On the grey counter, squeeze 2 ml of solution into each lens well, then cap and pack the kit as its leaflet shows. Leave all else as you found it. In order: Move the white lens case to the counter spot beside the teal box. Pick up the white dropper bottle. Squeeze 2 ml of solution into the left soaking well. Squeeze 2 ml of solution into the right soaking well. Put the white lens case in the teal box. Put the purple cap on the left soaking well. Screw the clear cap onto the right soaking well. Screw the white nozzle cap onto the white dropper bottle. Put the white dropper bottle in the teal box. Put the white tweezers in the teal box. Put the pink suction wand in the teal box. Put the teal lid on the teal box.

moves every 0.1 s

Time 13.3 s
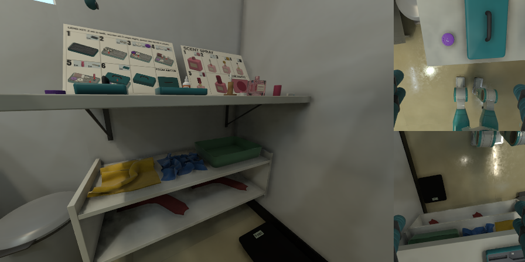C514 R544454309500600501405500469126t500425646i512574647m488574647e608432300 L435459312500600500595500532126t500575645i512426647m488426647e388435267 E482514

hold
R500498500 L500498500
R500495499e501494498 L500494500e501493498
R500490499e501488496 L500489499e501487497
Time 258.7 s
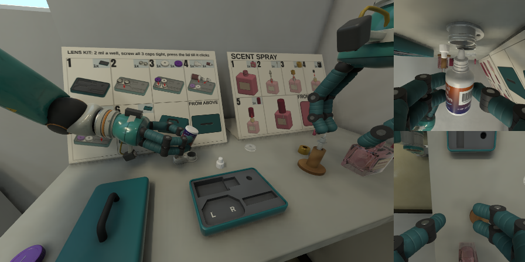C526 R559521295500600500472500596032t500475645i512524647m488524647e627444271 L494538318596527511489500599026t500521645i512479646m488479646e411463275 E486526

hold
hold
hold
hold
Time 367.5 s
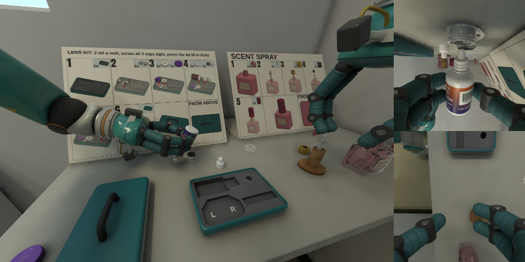C526 R559521295500600500472500596032t500475645i512524647m488524647e627444271 L494538318596527511489500599026t500522645i512479646m488479646e411463275 E486526

hold
hold
hold
hold
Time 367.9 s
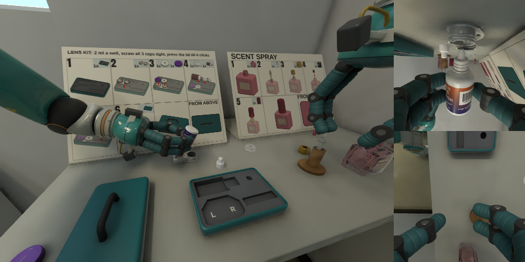C526 R559521295500600500472500596032t500475645i512524647m488524647e627444271 L494538318596527511489500599026t500522645i512479646m488479646e411463275 E486526

hold
hold
hold
hold
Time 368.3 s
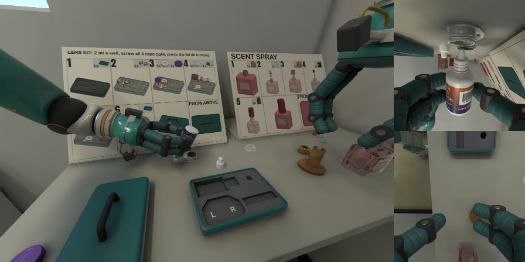C526 R559521295500600500472500596032t500475645i512524647m488524647e627444271 L494538318596527511489500599026t500522645i512479646m488479646e411463275 E486526

hold
hold
hold
hold
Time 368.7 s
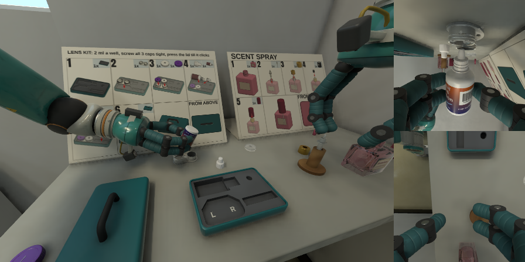C526 R559521295500600500472500596032t500475645i512524647m488524647e627444271 L494538318596527511489500599026t500522645i512479646m488479646e411463275 E486526

hold
hold
hold
hold
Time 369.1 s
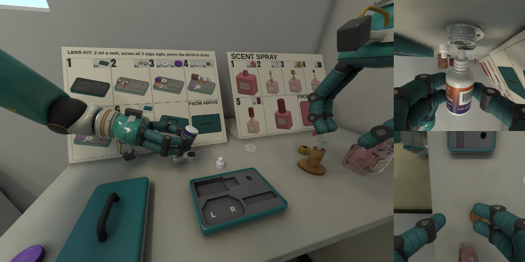C526 R559521295500600500472500596032t500475645i512524647m488524647e627444271 L494538318596527511489500599026t500522645i512479646m488479646e411463275 E486526

hold
hold
hold
hold
